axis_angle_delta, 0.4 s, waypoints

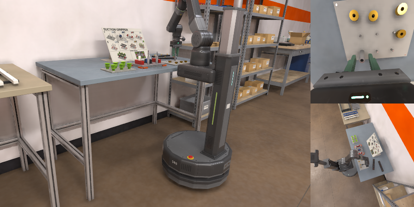R 437 -165 908, 0 0 -100, 2 100 0, 38. Base. Camera -880 1415 1153, 66 -68 -33, -70 -71 5

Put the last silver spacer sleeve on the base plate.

position: 0.0 0.0 -0.1; gripper: 0.0
base: 0.0 0.0 0.0
